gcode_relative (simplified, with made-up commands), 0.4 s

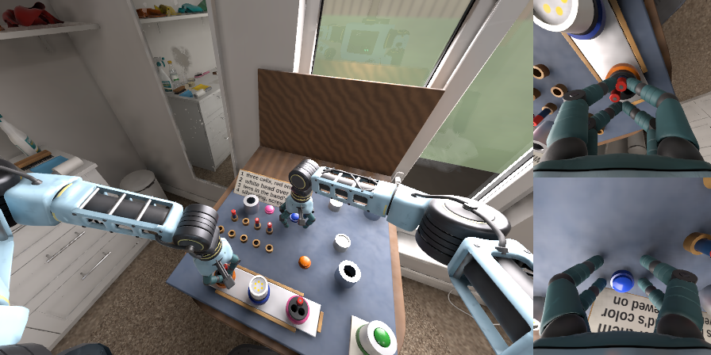R 518 -42 26, 0 0 -100, -8 100 0, 47, tips 18 -32 131, 19 31 131, -19 31 131, -19 -31 131. L 311 157 68, 4 -3 -100, -71 71 -5, 9, tips 19 12 130, 19 -13 131, -19 -5 129, -19 6 128. Base. Camera 135 12 595, 71 9 -69, 13 -99 0

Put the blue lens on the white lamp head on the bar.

T1 G91 G1 X0.4 Y-0.7 Z-0.8 A-0.2 B0.0 C3.1 S22.5
T1 M100 (thumb) 0.0 12.9 -1.9
T1 M100 (index) 0.0 -18.4 -3.5
T1 M100 (middle) 0.0 -18.9 -3.4
T1 M100 (ring) 0.0 18.8 -3.6
T2 G91 G1 X0.7 Y0.3 Z4.5 A0.0 B0.0 C0.0 S13.4
T2 M100 (thumb) -0.1 13.3 4.2
T2 M100 (index) 0.0 -18.8 6.4
T2 M100 (middle) 0.0 -12.8 4.5
T2 M100 (ring) 0.0 11.9 4.2
